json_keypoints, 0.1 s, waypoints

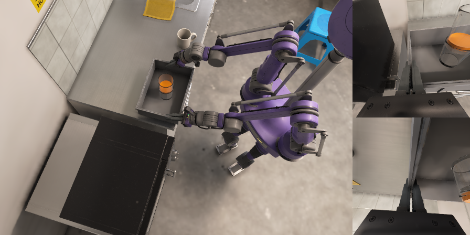R 345 -515 79, 44 -42 -79, 69 72 0, 4. L 490 -243 92, 62 -60 -51, -70 -72 0, 4. Camera 722 197 1423, -19 -29 -94, -88 48 3
{"right": {"points": [292.4, -464.3, 174.2, 336.7, -523.6, 79.0, 353.3, -506.4, 79.0]}, "left": {"points": [415.5, -171.4, 152.5, 481.5, -251.8, 91.5, 498.1, -234.7, 91.5]}}

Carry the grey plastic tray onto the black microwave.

{"right": {"points": [317.6, -453.0, 257.9, 364.4, -511.0, 163.3, 378.2, -496.5, 163.4]}, "left": {"points": [436.5, -157.2, 232.5, 504.6, -237.0, 173.5, 518.5, -222.5, 173.3]}}
